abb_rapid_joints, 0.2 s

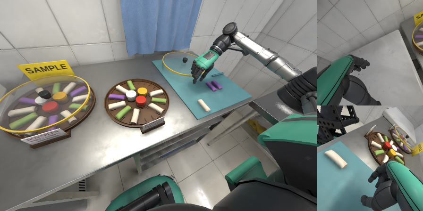R joints 87 74 -68 72 121 -101 -97, 477 -441 70, -1 0 -100, -15 99 1, 20, tips 15 22 125, 15 72 126, 6 43 74, -10 40 66, -22 39 60. L joints 120 109 -57 119 91 -102 27, 337 480 299, 0 0 -100, -94 -33 0, 96, tips 15 12 123, 21 -106 124, 4 -106 125, -13 -107 122, -28 -104 102. Torso joints 155. Base. Head -26 38. Camera 180 -38 387, 53 -34 -77, -43 -90 11
T_ROB_R: MoveAbsJ [87.2,74.3,-67.6,72.1,120.9,-101.0,-96.7], vmax, fine, tool0;
T_ROB_R: g_MoveTo 20.3;
T_ROB_R: Set_thumb [15.1,22.4,124.7];
T_ROB_R: Set_index [14.9,72.1,125.8];
T_ROB_R: Set_middle [6.3,43.2,74.2];
T_ROB_R: Set_ring [-9.8,40.2,66.2];
T_ROB_R: Set_little [-21.6,38.9,59.9];
T_ROB_L: MoveAbsJ [120.3,108.6,-57.1,119.2,91.0,-102.1,27.1], vmax, fine, tool0;
T_ROB_L: g_MoveTo 96.0;
T_ROB_L: Set_thumb [15.1,12.0,123.1];
T_ROB_L: Set_index [21.1,-105.7,124.2];
T_ROB_L: Set_middle [4.0,-106.2,125.3];
T_ROB_L: Set_ring [-12.5,-106.9,121.5];
T_ROB_L: Set_little [-28.1,-104.4,102.2];
Set_torso [154.7];
Set_base [0.0,0.0,0.0];
Set_head [-26.0,38.5];

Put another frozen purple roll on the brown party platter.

T_ROB_R: MoveAbsJ [85.9,76.1,-66.3,63.7,119.8,-102.3,-100.4], vmax, fine, tool0;
T_ROB_R: g_MoveTo 20.5;
T_ROB_R: Set_thumb [14.4,21.9,124.8];
T_ROB_R: Set_index [14.8,71.7,125.8];
T_ROB_R: Set_middle [6.3,43.4,74.5];
T_ROB_R: Set_ring [-10.3,40.4,65.9];
T_ROB_R: Set_little [-21.2,39.2,59.3];
T_ROB_L: MoveAbsJ [120.3,108.5,-57.1,119.2,90.9,-102.1,27.1], vmax, fine, tool0;
Set_base [0.0,0.1,0.0];
